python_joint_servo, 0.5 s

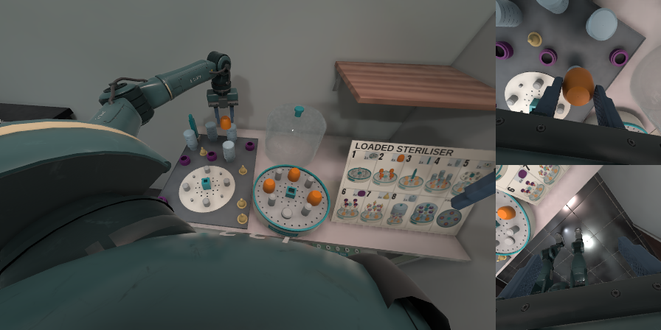R joints 106 52 -87 112 -75 101 -118, 404 -213 357, 0 0 -100, 0 -100 0, 110. L joints 70 59 -64 68 -103 94 51, 515 476 205, -1 1 -100, 70 -71 -1, 45. Torso joints 492. Base. Head 36 49. Camera 92 47 597, 53 39 -75, 59 -80 0
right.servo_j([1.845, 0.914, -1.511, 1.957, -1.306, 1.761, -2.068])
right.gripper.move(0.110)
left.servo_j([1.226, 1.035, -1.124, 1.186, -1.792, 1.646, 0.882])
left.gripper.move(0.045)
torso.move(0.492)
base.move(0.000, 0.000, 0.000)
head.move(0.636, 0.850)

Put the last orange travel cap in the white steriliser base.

left.servo_j([1.270, 0.973, -1.110, 1.479, -1.761, 1.772, 1.084])
left.gripper.move(0.041)
